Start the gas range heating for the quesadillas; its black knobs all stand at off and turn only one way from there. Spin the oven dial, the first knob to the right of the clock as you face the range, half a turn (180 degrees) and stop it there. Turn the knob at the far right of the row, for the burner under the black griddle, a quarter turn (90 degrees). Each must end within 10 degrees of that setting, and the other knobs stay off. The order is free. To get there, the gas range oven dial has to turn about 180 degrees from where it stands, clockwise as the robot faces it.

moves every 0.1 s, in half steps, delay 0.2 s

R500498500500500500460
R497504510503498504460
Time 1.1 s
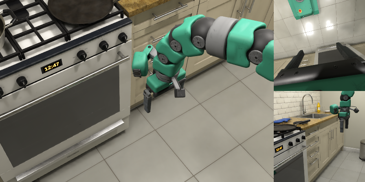C551 R529721419501600500418500443110e573629387

R492510526506496510460
R488518546511492518474
R482526565518488526500
R476530576523488529500
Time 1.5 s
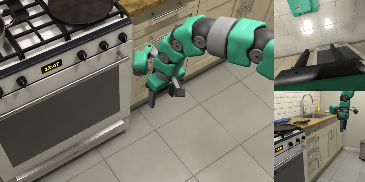C551 R527724424494600504420497440060e575630390

R475528580524488530500
R476530583525488528500
R476530583528488527500
R474528582531488527500
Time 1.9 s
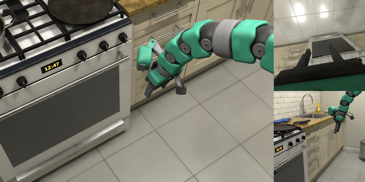C551 R522731440474595517427492433060e580635398

R477528581531488527500
R477526581532490525500
R478524584536492522500
R476524583537494521500
